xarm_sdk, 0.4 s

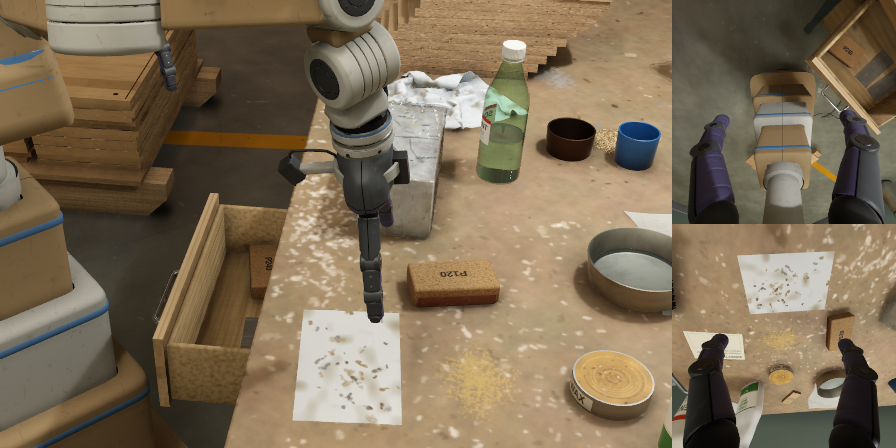R 220 -629 346, 16 -5 -99, 71 70 8, 126, tips 0 -74 146, 0 74 147. L 284 -15 320, 0 0 -100, 0 -100 0, 126, tips 0 75 146, 0 -74 147. Camera -343 -1235 962, 52 63 -57, 78 -63 2
right.set_servo_cartesian([220.0, -629.5, 346.3, 175.3, 8.6, 133.8])
right.set_gripper_position(850)
right.move_thumb(0.0, -74.4, 146.1)
right.move_index(0.0, 73.7, 146.7)
left.set_servo_cartesian([283.5, -15.5, 320.0, -179.9, 0.1, 0.0])
left.set_gripper_position(850)
left.move_thumb(0.0, 74.6, 146.0)
left.move_index(0.0, -74.0, 146.6)

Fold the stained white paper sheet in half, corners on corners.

right.set_servo_cartesian([205.7, -614.8, 278.4, 176.5, 2.7, 133.8])
right.move_index(0.0, 73.6, 146.8)
left.set_servo_cartesian([283.7, -15.5, 319.8, -179.9, 0.0, 0.0])
